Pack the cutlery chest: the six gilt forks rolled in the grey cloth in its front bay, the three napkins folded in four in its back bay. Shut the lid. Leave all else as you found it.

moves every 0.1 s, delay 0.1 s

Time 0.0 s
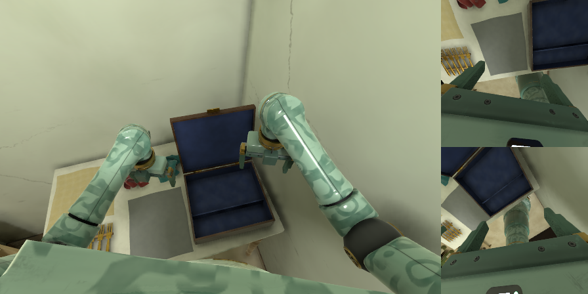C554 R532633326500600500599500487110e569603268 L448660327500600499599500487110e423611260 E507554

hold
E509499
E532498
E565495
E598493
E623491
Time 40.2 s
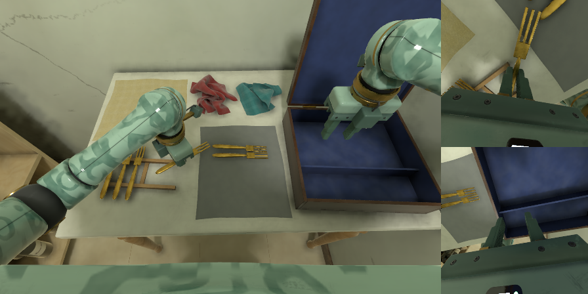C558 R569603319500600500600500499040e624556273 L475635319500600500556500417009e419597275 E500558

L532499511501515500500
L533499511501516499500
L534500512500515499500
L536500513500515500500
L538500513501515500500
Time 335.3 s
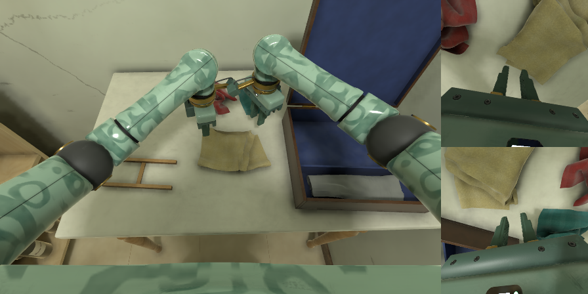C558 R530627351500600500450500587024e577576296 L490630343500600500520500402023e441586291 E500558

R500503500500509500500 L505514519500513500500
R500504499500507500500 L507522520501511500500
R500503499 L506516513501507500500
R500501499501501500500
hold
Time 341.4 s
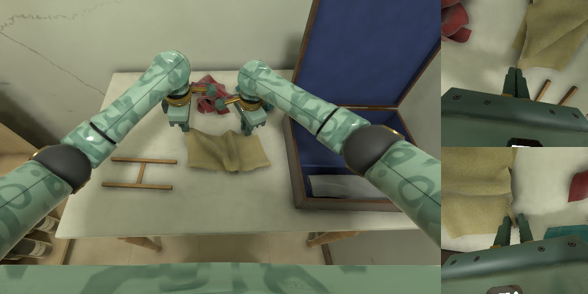C558 R523642351500600500460500592016e568580295 L475633345500600500499500400002e431587289 E500558

R500499500500500500497
hold
R500499500500500500497
hold
R500500500500500500497
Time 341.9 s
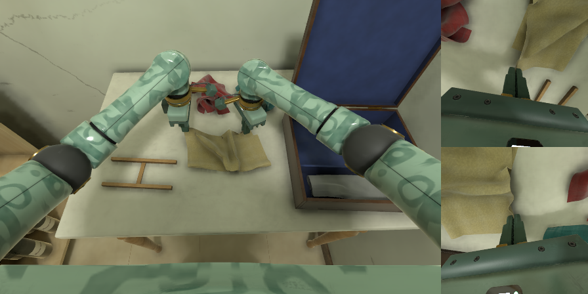C558 R522641351500600500460500592002e568580295 L475633345500600500499500400002e431587289 E500558

hold
hold
R500500499500500500505
hold
hold
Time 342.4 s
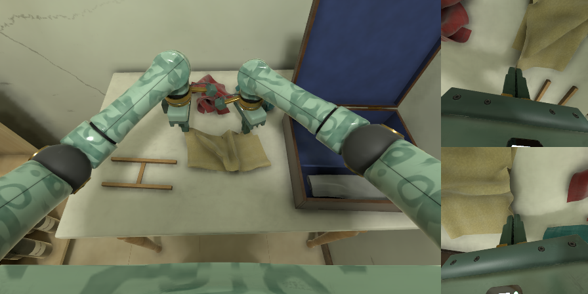C558 R522641351500600500460500592002e568580295 L475633345500600500499500400002e431587289 E500558

hold
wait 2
R507491495501504500500 L501496497502500500500
R513483491503509500500 L502492494503500500500
R516479489503511501500 L503490493503499500500
R516480489502511501500 L503491493503500500500
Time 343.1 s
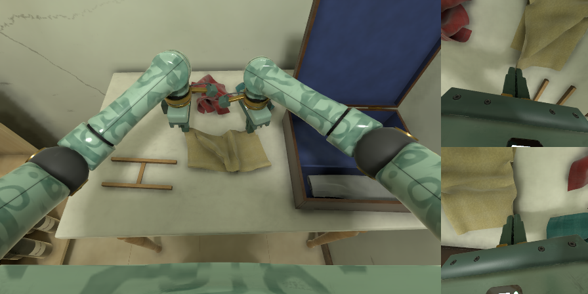C558 R526637349500600503468497595002e573581294 L475631344500600503499503400002e429588288 E500558

R516480489502511500500 L503491494503500500500
R516480489502511500500 L503491494502500500500
R516479490503511501500 L503491494502500500500
R515481490502511501500 L503492494503500500500
R509488494501507500500 L502495496
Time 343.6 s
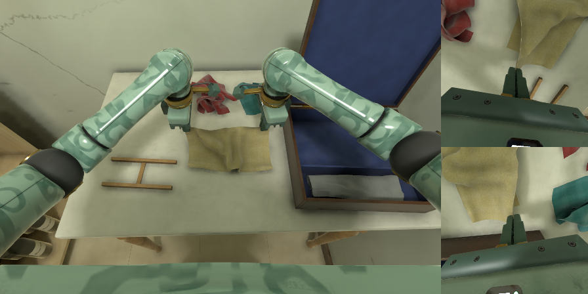C558 R535626343499600508488492599002e587579291 L477626341500600508499508400002e427588288 E500558

hold
hold
R500500499
hold
R501498498 L500498498e501503498
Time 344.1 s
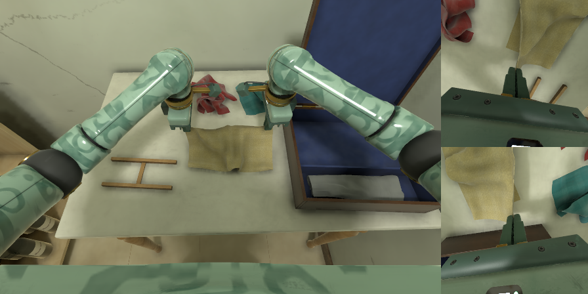C558 R536624342500600509492491599002e590578290 L477626340500600509499509400002e427588287 E500558

R504489492503501500500 L501489494503500500500
R507480486506502500500 L502480488506500500500
R508475483508503501500 L502475486508500500500
R508474485507503501500 L502474488508500500500
R507474489507503500500 L502474493507500500500
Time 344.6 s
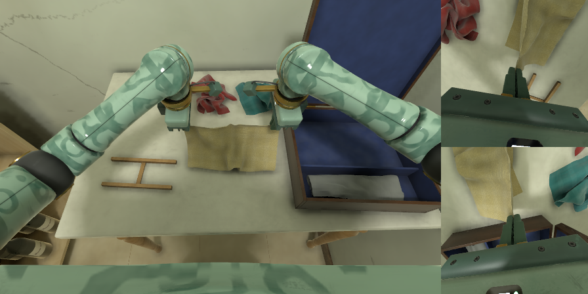C558 R539616337499598518495482598002e597576288 L478617336500598518499518402002e423588287 E500558

R505474492507503500500 L502474495507500500500
R504473495507503501500e509490499 L501474496507500500500e488480510
R503472498507503501500e507490501 L500472498507500500500
R501471501507502500500e504487504 L500471502506500500500
R500471504506501500500 L500471505506500500500e491472514
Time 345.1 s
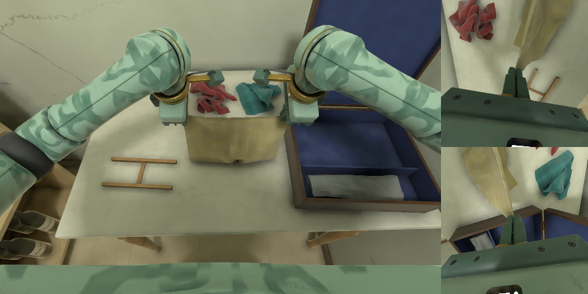C558 R541601334500595531501469595002e604570287 L479602334500595531499531405002e418579291 E500558

R500469508506500500500 L500469508506500500500
R500468511506500500500 L499468510506500500500
R500468513506500500500 L500468512505500500500
R500470514506500500500 L500470513505500500500
R500473514506500500500 L501473514506500500500
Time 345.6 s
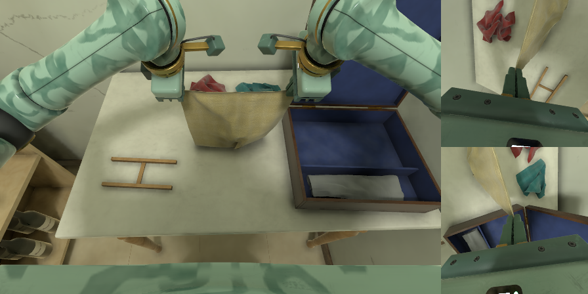C558 R541585339500591541501459591002e605561291 L479586339500591541499541409002e415566298 E500558

R500475514506500500500 L500475514506500500500
R500478514504500500500 L500478514504500500500e499485505
R500482514502500500500 L500482513503500500500e501485505
R500484514502500500500 L500484514
R500486515502500500500 L500485515502500499500
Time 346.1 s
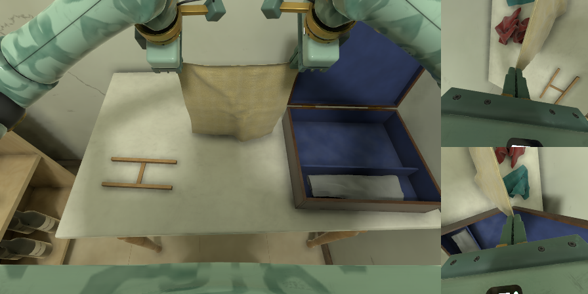C558 R541573347500588547501453588002e603554295 L479574347500588548499548412002e416557301 E500558

R500487516502500500500e492499505 L500487515502500499500
R500490514502500500500e492501504 L500490514502500500500
R500494509 L500494509
hold
L500499500
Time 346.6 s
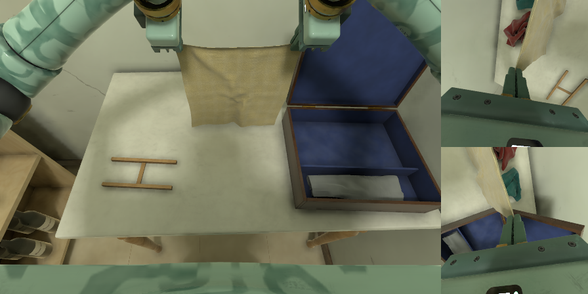C558 R542568354500587550501450587002e599553297 L479570354500587550500550413002e419555303 E500558

hold
R500500499
hold
hold
hold
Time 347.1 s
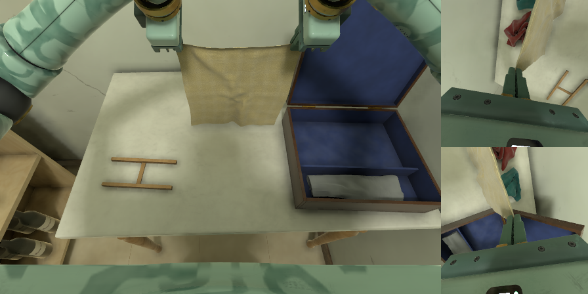C558 R542568354500587550501450587002e599553297 L479569354500587550500550413002e419555303 E500558

hold
hold
hold
hold
hold
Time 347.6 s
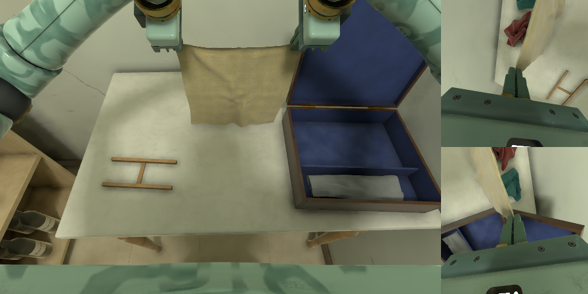C558 R542568354500587550501450587002e599553297 L479569354500587550500550413002e419555303 E500558

hold
hold
hold
hold
hold
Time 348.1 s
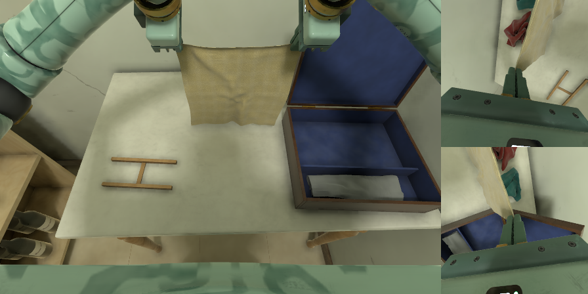C558 R542568354500587550501450587002e599553297 L479569354500587550500550413002e419555303 E500558

hold
hold
R500500498 L500500498
R500505494 L500505494
R500511490499500500500 L499511490499500500500
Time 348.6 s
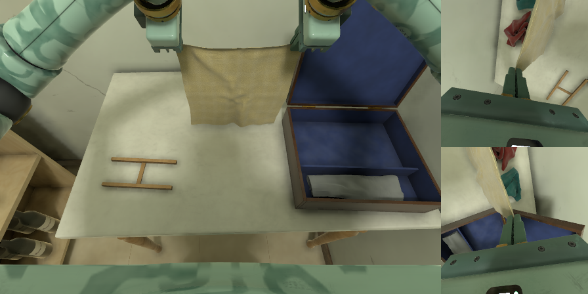C558 R542569353500587550501450587002e599553297 L479570353500587550500550413002e419555303 E500558

R501514487498500500500 L499514487
R501515486 L500515486498500500500
R500515485498500500500 L500516485
R500515485 L500516485498500500500
R500517484497500500500 L499516484497500500500
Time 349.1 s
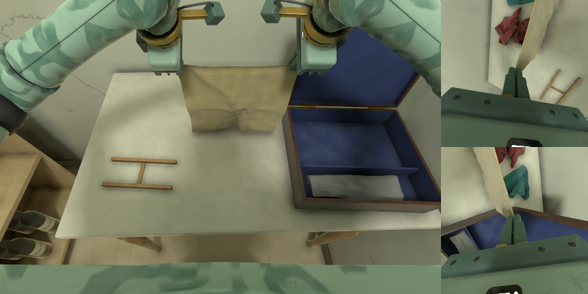C558 R542576346500588547501453588002e602557294 L479578347500588548500548412002e416559301 E500558

R500518483496500500500 L500517483496500500500
R500518483496500500500 L500518483496501500500e496511495
R500518482496500500500 L500519482496500500500e497513494
R500519481496500500500 L500520481496500500500
R500519480496500500500e504512493 L500520481497500500500
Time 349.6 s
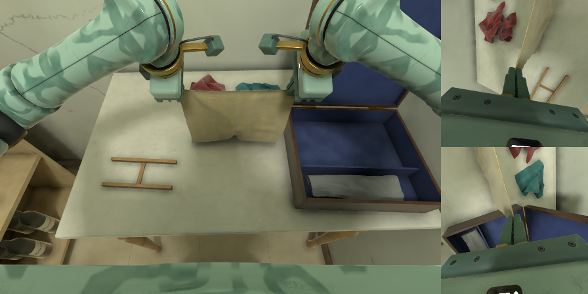C558 R542586337500591542501458591002e605560291 L479588337500591542500542409002e414564298 E500558

R500520480497500500500 L499520481497500500500
R500520481496500500500 L499520481496500500500
R500519481496500500500 L500519480496500500500
R500519480496500500500 L500519480496500500500
R500519480496500499500 L500519480496500500500
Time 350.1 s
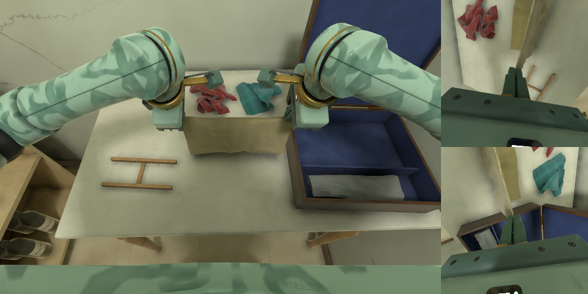C558 R542597327500594535501465594002e608566287 L479598327501593536499536407002e411569295 E500558

R500518480496500499500 L499519481496500500500
R500518480496500500500 L499518481496500500500e498512492
R500518480496500500500 L500518480496500501500e499512492
R500518480496500500500 L501518480496500500500
R500518480496500500500 L500518480496500500500
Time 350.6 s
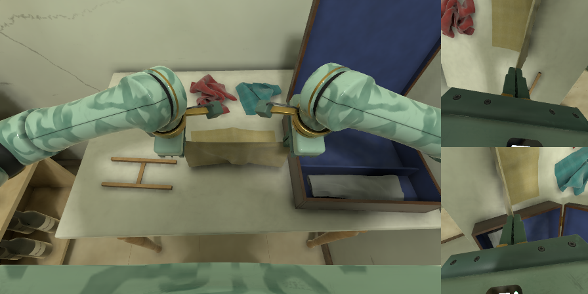C558 R541607316500596529501471596002e609570283 L478609317500596529499529404002e410575291 E500558

R500518480496500500500 L499518480496500500500
R500518480496500500500e502513489 L500518480496500500500
R500518479496500500500 L500518480496500500500
R500516481497500500500 L500517481496500500500
R500509488 L499509488
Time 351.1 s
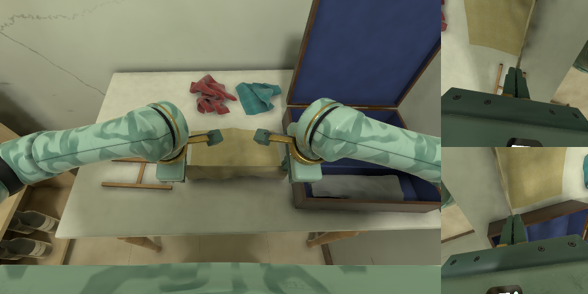C558 R541617305500598522501478598002e610576277 L478619306500598522499522402002e408581286 E500558

R500503496 L499503495
L500500500
hold
hold
hold
R500494512498500500500 L501494511499500500500
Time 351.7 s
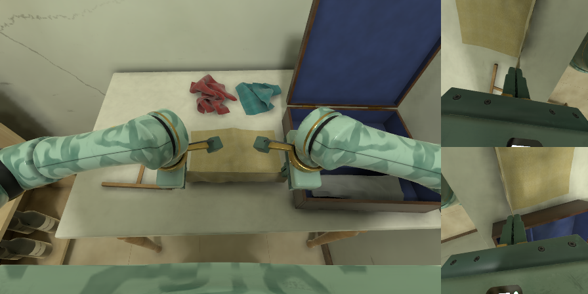C558 R541619304500598521501479598002e611578276 L478621304500598521500521402002e408582285 E500558

R500489524497500500500 L501489522497500500500e506492509
R500489529497500500500 L501489526496500500500e507492510
R501491528497500500500 L502491525497500500500e507493509
R501494525497500500500 L502493523498500500500e508494508
R500496524498500501500 L501496522497500500500e508496506
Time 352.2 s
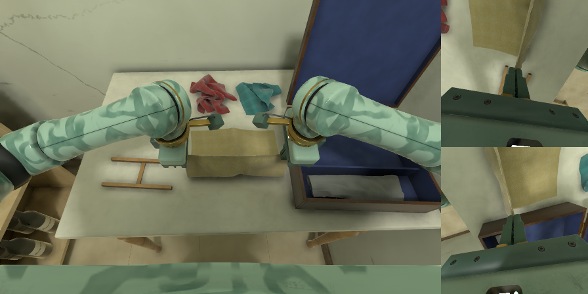C558 R542615315500599516500484599002e608574281 L479616314500599516499516401002e411579288 E500558

R500500524498500500500 L501500522497500500500
R501504523498500500500 L502504521498500500500
R501508522498500500500 L502508520498500500500
R501510521497500500500 L502510519497500500500
R501512520497500500500 L501512518497500500500
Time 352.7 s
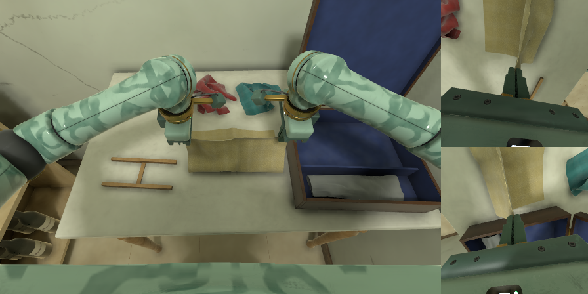C558 R542616328500599511500489599002e603574285 L480618326500599511499511401002e416579291 E500558

R500514519498500500500 L501514517498500500500
R500514517498500500500 L501514516498500500500
R501513516498500500500 L501513515498500500500
R501513516498500500500 L500512515498500500500
R501513515 L500512514
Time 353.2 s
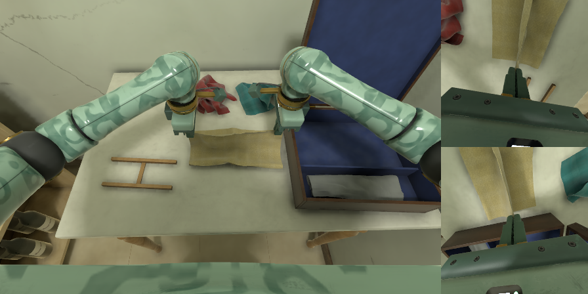C558 R542624338500600505500495600002e597577288 L481625335500600505499505400002e422581292 E500558

R500512514499501500500 L501512513499500500500e512506500
R500512514499501500500 L500513513499500500500e513505500
R500512513499500500500 L500513512499500500500
R500513511499500500500 L500512511499500500500
R500512509499500500500 L501511509499500500500
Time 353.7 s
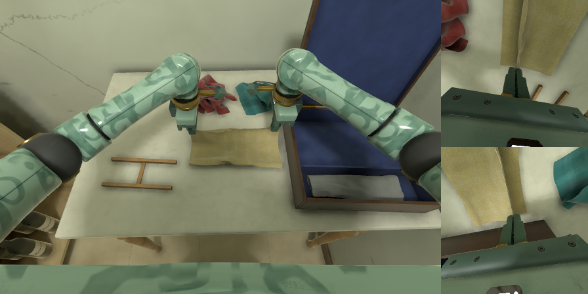C558 R542631346500600502501498600002e590579290 L481632343500600502499502400002e428583292 E500558

R500511508499500500500 L501511508499500500500
R500510507499500500500 L501510506
R500510505 L500509505
R500509503 L500509503
R500508502 L500508502
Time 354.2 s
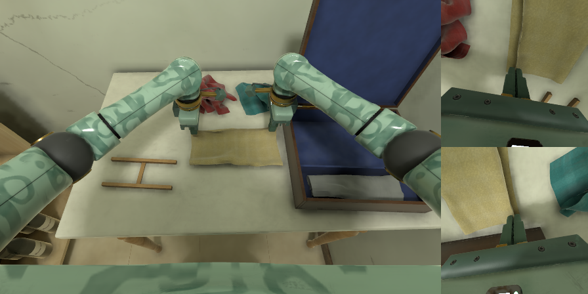C558 R543637350500600500501500600002e585580291 L481639347500600500499500400002e433583293 E500558

R500505501 L500505501
hold
L500500499
hold
hold
